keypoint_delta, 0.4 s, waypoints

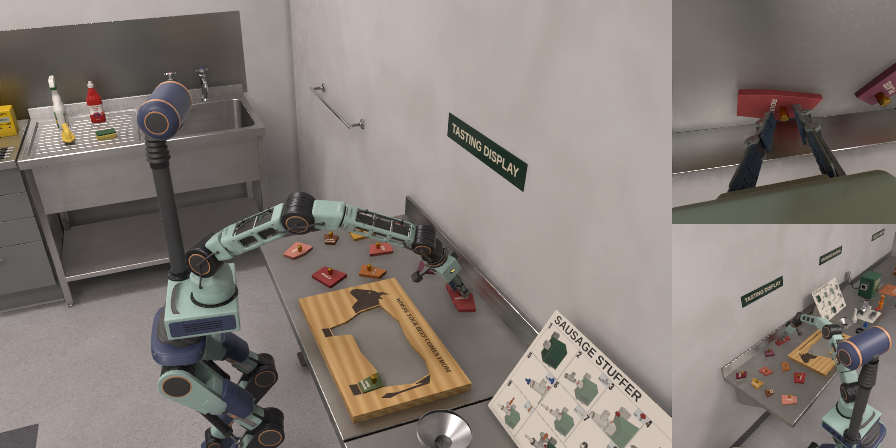R 355 1102 1476, 47 83 31, -55 0 84, 34. Base. Camera 1142, -1 50 86, 100 2 0

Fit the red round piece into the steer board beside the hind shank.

R500500500485500522514500478 B500500500
